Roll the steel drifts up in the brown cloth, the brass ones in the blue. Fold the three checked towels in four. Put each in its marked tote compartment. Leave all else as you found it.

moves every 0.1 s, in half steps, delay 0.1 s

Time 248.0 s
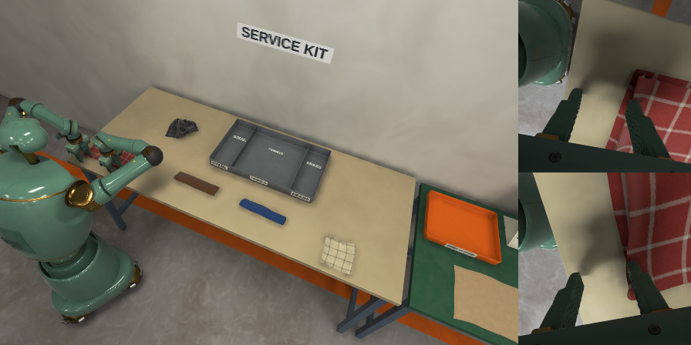C552 R333818495498600497536504593051e399754468 L286818514499600497536504593050e220758543

R499514496 L499514496
L499510496
R500502498
R500502498498500502500
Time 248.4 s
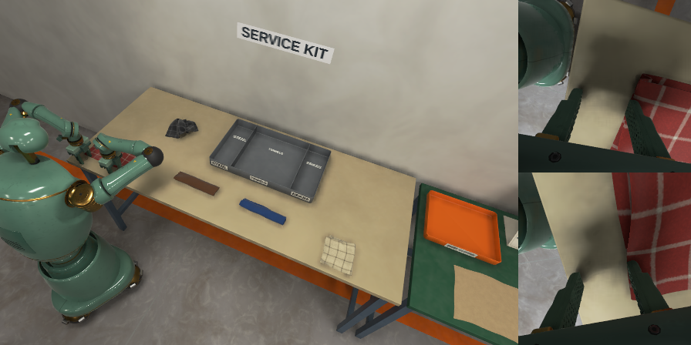C552 R332820495498600496536504593051e399755469 L286821514498600496536504593050e220760543

hold
hold
R500492500 L498492500498500502500
R500482500 L500482500e500492498
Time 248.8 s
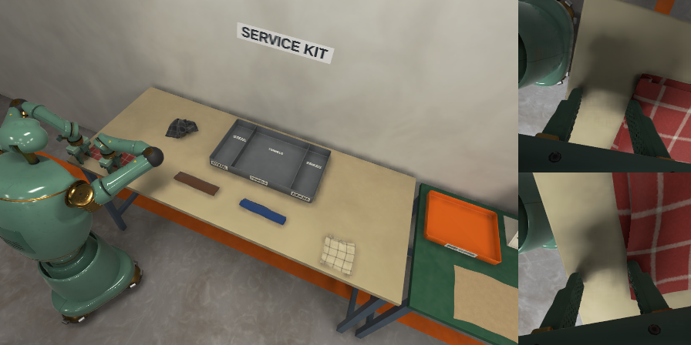C552 R332820495498600495536505593051e399756468 L286821514499600496536504593050e220759543

R500476500 L500476500e498492498
R502474500500498500500 L502474500500498500500
R515474504502494498500 L508480503502486500500
R531474507505488497503 L514484504502472500503
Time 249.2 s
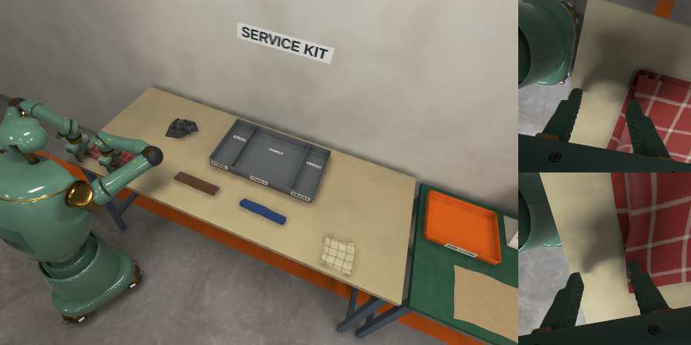C552 R333816495498600495535505593051e399753467 L286817514498600495535505593050e220757543

R540474506507486497500 L516486501502466498500
R539474508507484497500 L516486501502466498500
R539474508505484497500 L516486502502466500500
R539474508504486499503 L516486502502466500500
